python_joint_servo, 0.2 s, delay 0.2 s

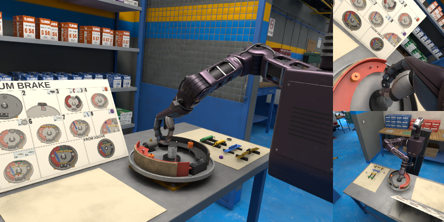R joints 108 15 -112 112 61 -69 99, 479 55 114, 0 0 -100, 99 14 0, 18, tips 12 23 104, 20 53 106, 5 54 105, -8 36 48, -18 35 44. Torso joints 634. Base. Camera -137 550 378, 76 -61 -22, -61 -79 8
arm.servo_j([1.886, 0.259, -1.958, 1.960, 1.057, -1.200, 1.730])
arm.gripper.move(0.018)
arm.move_thumb(0.012, 0.023, 0.104)
arm.move_index(0.020, 0.053, 0.106)
arm.move_middle(0.005, 0.054, 0.105)
arm.move_ring(-0.008, 0.036, 0.048)
arm.move_little(-0.018, 0.035, 0.044)
torso.move(0.634)
base.move(0.000, 0.000, 0.000)

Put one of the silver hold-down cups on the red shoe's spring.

arm.servo_j([1.886, 0.066, -1.968, 1.880, 1.080, -1.203, 1.827])
arm.gripper.move(0.003)
arm.move_thumb(0.013, 0.031, 0.103)
arm.move_index(0.019, 0.048, 0.105)
arm.move_middle(0.005, 0.050, 0.104)
arm.move_ring(-0.008, 0.036, 0.049)
